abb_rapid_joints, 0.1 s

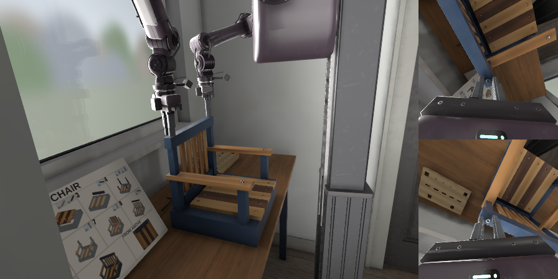R joints 87 64 -105 122 -75 -10 123, 369 -252 353, 0 1 -100, -39 92 1, 18. L joints 111 10 -132 107 -49 9 -125, 411 44 352, 0 1 -100, -79 61 0, 18. Torso joints 944. Base. Camera 57 740 546, 29 -91 -29, -96 -28 -7
T_ROB_R: MoveAbsJ [86.8,64.0,-105.0,121.6,-75.1,-10.3,123.3], vmax, fine, tool0;
T_ROB_R: g_MoveTo 18.3;
T_ROB_L: MoveAbsJ [111.0,9.7,-131.6,107.2,-48.9,9.2,-124.7], vmax, fine, tool0;
T_ROB_L: g_MoveTo 18.4;
Set_torso [944.3];
Set_base [0.0,0.0,0.0];

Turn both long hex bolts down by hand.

T_ROB_R: MoveAbsJ [86.8,63.9,-105.1,121.3,-75.0,-10.2,117.2], vmax, fine, tool0;
T_ROB_L: MoveAbsJ [110.1,10.3,-130.7,107.0,-50.0,8.8,-119.2], vmax, fine, tool0;
Set_base [-0.1,0.0,0.0];
